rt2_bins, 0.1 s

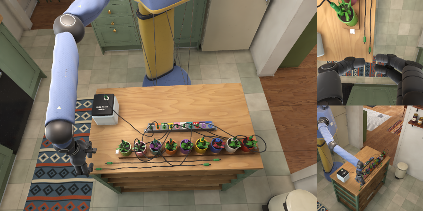R 763 -916 1062, 2 4 -100, 85 -52 0, 23, tips 0 -23 159, 15 22 160, -15 22 160. Base. Camera 1199 -735 2071, -45 23 -87, 52 85 -4

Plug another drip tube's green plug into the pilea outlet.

0 128 127 106 127 128 128 217 128 128 128 128 128 128 128 128 128 128 128 128
